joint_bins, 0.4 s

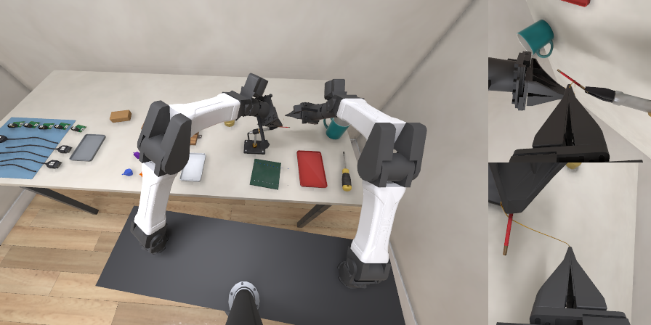R joints 9 44 69 31 58 92, 602 -88 951, 41 60 -68, 82 9 57, 0. L joints 29 36 77 16 72 51, 528 -57 968, 50 -63 -60, -1 69 -73, 0. Camera 21 10 1491, 51 8 -85, 15 -99 0

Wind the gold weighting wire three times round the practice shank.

128 102 130 152 132 128 0 128 128 128 128 128 128 0
